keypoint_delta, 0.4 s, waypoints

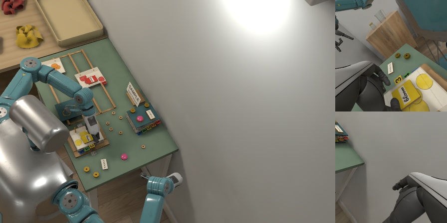R 197 1490 628, 0 100 0, 77 0 64, 72, tips 15 -12 123, 16 106 124, 6 44 74. L -166 1610 918, -2 100 -1, -56 0 83, 20, tips 16 -22 106, 17 -71 107, 6 -44 74. Base. Camera 1665, 10 82 56, 99 -12 0

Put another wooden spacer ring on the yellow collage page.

R500500500504500503497500497t500500500i500500500m500500500 L588500501495500487510500514t500498500i500504500m500500500 B500500500
